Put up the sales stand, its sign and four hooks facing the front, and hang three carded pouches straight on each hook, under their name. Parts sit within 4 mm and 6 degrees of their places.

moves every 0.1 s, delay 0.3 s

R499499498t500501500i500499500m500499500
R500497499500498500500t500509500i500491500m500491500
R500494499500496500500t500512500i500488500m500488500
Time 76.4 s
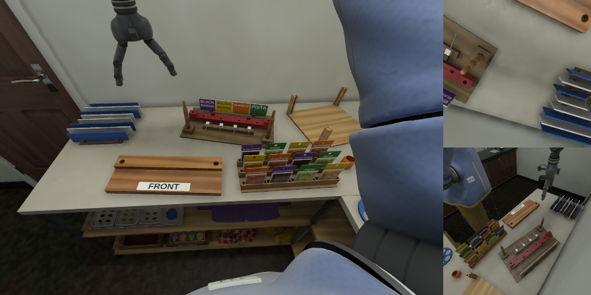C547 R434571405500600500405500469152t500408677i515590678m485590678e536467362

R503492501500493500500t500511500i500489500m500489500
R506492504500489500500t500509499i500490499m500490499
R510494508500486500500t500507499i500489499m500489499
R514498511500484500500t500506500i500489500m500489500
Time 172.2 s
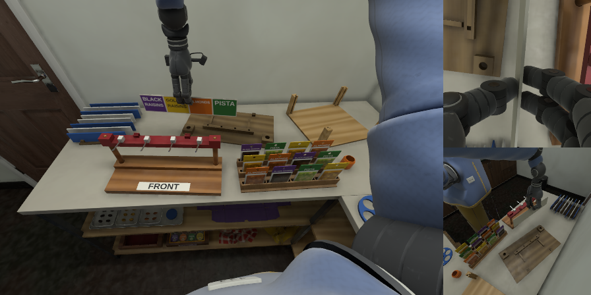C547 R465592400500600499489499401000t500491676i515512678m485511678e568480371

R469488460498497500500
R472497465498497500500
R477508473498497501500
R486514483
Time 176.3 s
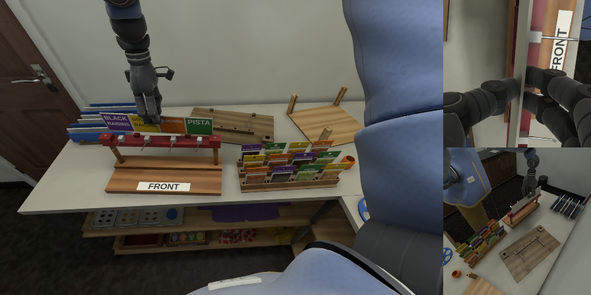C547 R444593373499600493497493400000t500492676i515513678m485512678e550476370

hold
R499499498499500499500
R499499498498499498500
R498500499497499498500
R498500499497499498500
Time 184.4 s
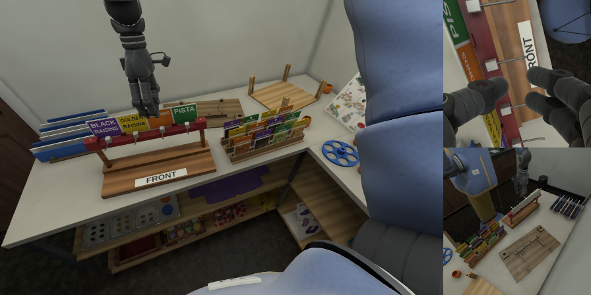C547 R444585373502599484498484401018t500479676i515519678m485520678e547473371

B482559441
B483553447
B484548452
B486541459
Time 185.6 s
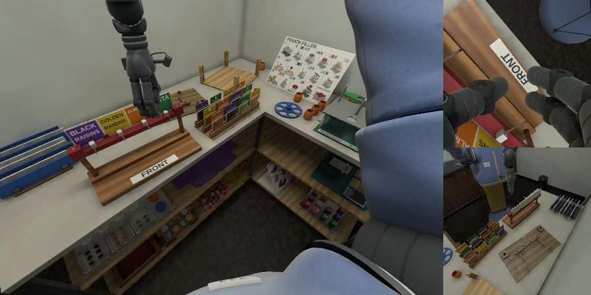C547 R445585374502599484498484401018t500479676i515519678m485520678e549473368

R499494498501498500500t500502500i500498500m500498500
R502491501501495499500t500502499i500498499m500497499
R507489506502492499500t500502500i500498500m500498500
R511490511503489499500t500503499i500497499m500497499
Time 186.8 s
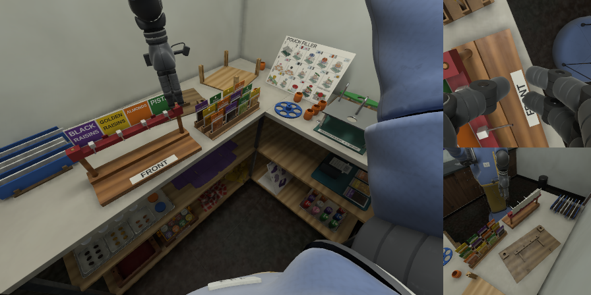C547 R461587390510599494531491405015t500481677i515518678m485518679e552466362

R530526526504488498500e511509507
R529526526504488498500e515517512
R527525524504488498500e519526516
R524525522504488498500
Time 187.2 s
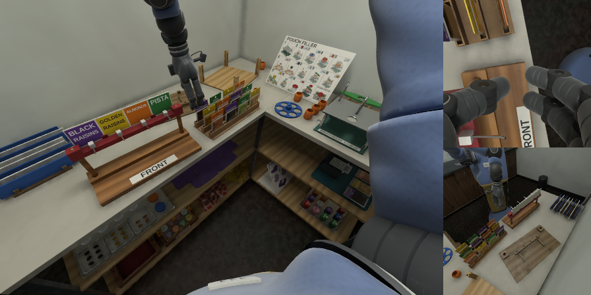C547 R475598403513599501548495412014t500481677i515518678m485517678e558469365

R518522516504488499500
R509517509503490499500e508516509
R504515503502494499500e508523513
R501514500502497499500e505521511
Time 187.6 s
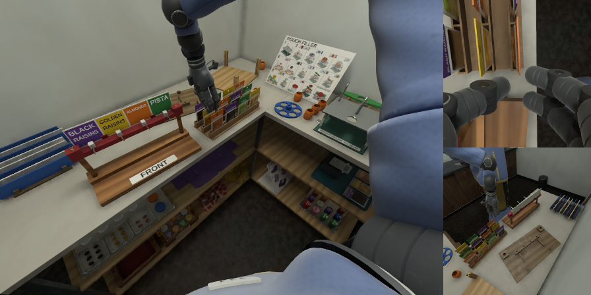C547 R486610414515599508563497423014t500481677i515518678m485517678e564477369

R500507499
hold
hold
hold
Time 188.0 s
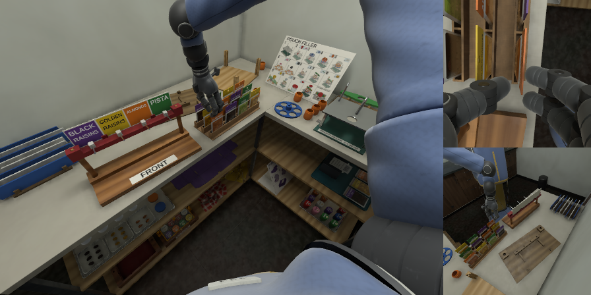C547 R488617416515598512570498428014t500481677i515518678m485517678e568484373

R501504497
R503510495501500501500
R503512495
R501510497
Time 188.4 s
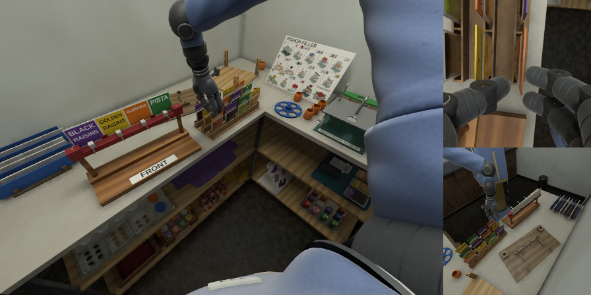C547 R489617416515598513570499428014t500481677i515518678m485517678e568484373

R499506499
hold
hold
hold
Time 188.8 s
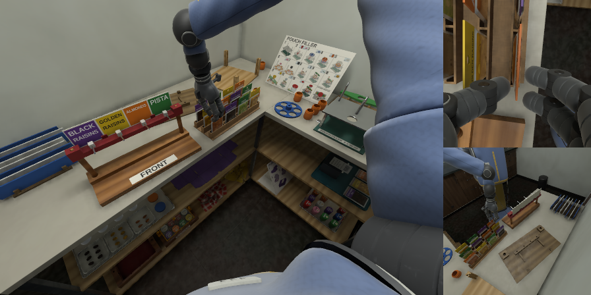C547 R489622414514598513570500428014t500481677i515518678m485517678e569487375

hold
Rt500504500i500495500m500496500
Rt500505500i500494500m500495500
Rt500505500i500494500m500495500
Rt500505500i500494500m500495500
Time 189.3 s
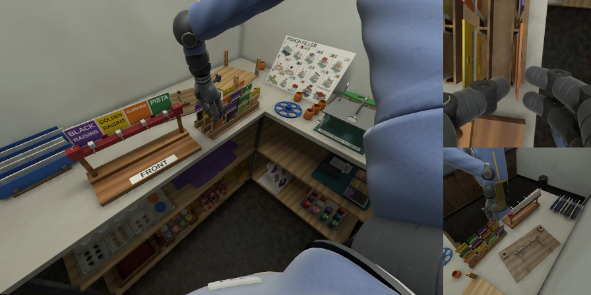C547 R489623415514598513570500428014t500481677i515518678m485517678e569488375

Rt500505500i500494500m500495500
Rt500505500m500495500
Rt500502499i500498499m500499499
Rt500505497i500496497m500497498
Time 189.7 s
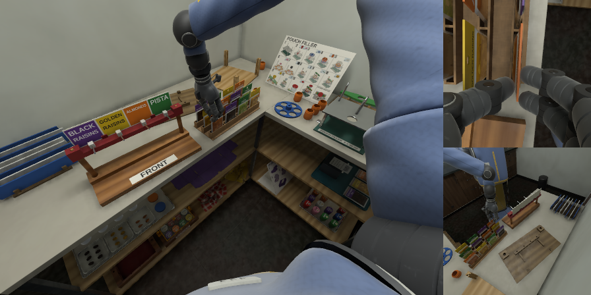C547 R489623415514598513570500428003t500487677i515512679m485512678e569488375

Rt500508496i500493496m500495497
Rt500508496
R499497498i500493497m500494497
R499489498m500494498
R500480499
R500475499t500508497
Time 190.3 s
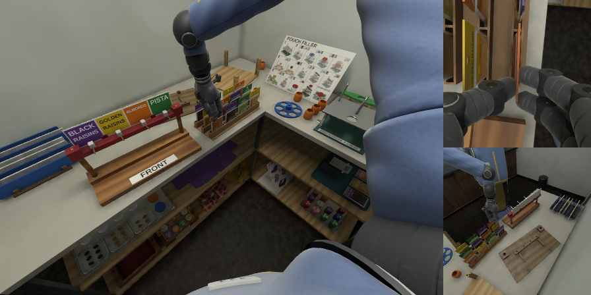C547 R490623415514598513570500428000t500489676i515509678m485510678e569488375

R498474498e502487493
R494477494
R489482487500501500500
R482486479
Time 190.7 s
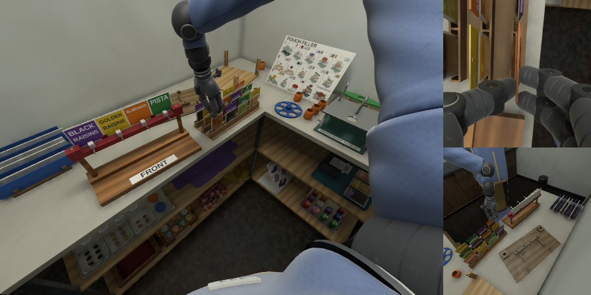C547 R490616414514598513569500428000t500489676i515509678m485509678e571484373

R475489472500502499500
R468492465499502499500e472494499
R465494461e470494499
R464495460499502500500e468496499
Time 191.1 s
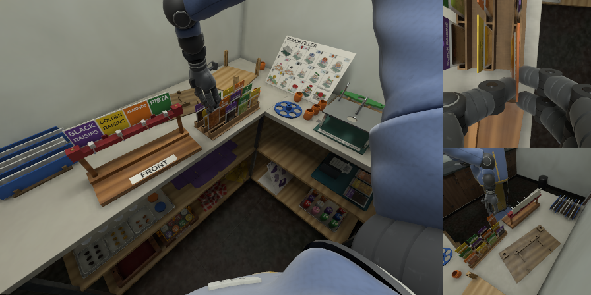C547 R485608410514598514569500427000t500489676i515509678m485510678e568479370

R464496460
R463497461499502500500
R464498463
R462500464500502500500
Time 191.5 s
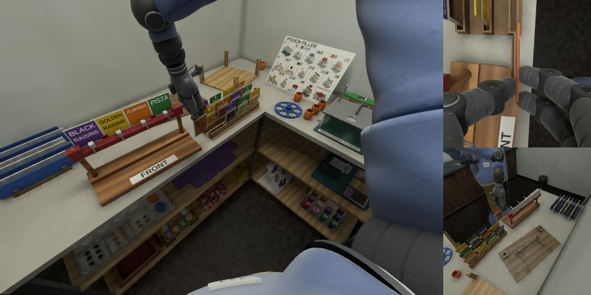C547 R471606394515598512567499425000t500489676i515509678m485510678e555476369

R460502465e459502496
R459503468499501500500e455493488
R461503473499501500500e455489483
R466502482e464496488
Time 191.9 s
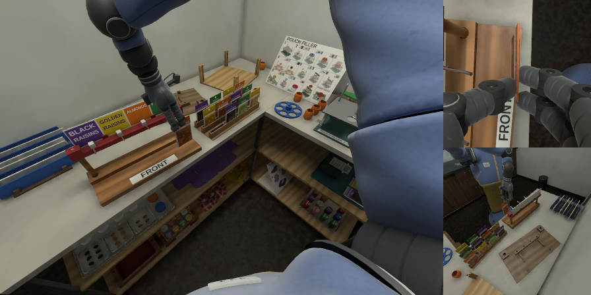C547 R454606378516598512565499424000t500489676i515509678m485510678e539476369

R472502492500501500500
R480501501
R486500507
R492499505
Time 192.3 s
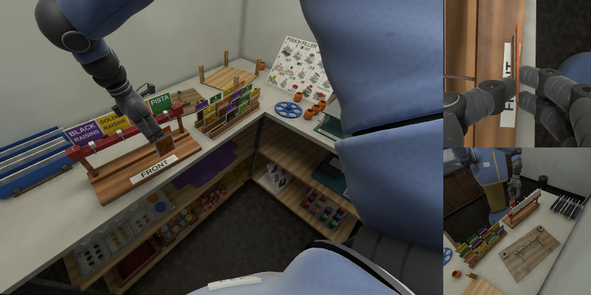C547 R438607367516598511563498423000t500489676i515509678m485510678e521472363

R497499500500500501500
hold
R500498499
hold
